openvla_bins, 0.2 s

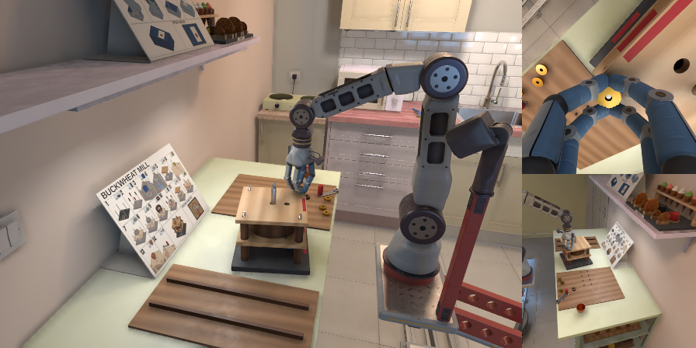R 126 44 1189, -1 90 43, -76 28 -59, 0, tips 19 -6 145, 18 6 145, -18 5 145, -18 -4 145. Base. Camera 746, 1 -90 -43

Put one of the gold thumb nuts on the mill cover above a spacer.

128 128 128 125 209 167 1 128 128 128 128 128 128 128 128 128 128 128 128 128 128 128
